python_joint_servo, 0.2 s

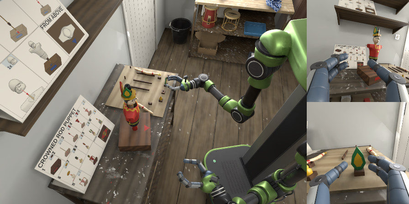R joints 64 -9 102 89 -79 3, 454 -543 799, 91 -42 -1, -42 -91 0, 48, tips 0 -33 146, 12 32 147, -12 32 146. L joints 17 -6 125 99 -88 22, 521 130 997, 80 -56 20, -57 -82 1, 46, tips 0 32 146, 12 -31 147, -12 -31 146. Torso joints 457. Base. Camera 662 423 1877, -6 -60 -80, -99 14 -4
right.servo_j([1.120, -0.153, 1.776, 1.551, -1.381, 0.058])
right.gripper.move(0.048)
right.move_thumb(0.000, -0.033, 0.146)
right.move_index(0.012, 0.032, 0.147)
right.move_middle(-0.012, 0.032, 0.146)
left.servo_j([0.300, -0.109, 2.180, 1.731, -1.539, 0.376])
left.gripper.move(0.046)
left.move_thumb(0.000, 0.032, 0.146)
left.move_index(0.012, -0.031, 0.147)
left.move_middle(-0.012, -0.031, 0.146)
torso.move(0.457)
base.move(0.000, 0.000, 0.000)

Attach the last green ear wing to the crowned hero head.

right.servo_j([1.093, -0.125, 1.748, 1.549, -1.353, 0.059])
right.move_index(0.012, 0.031, 0.147)
left.gripper.move(0.047)
left.move_thumb(0.000, 0.033, 0.145)
left.move_index(0.012, -0.031, 0.146)
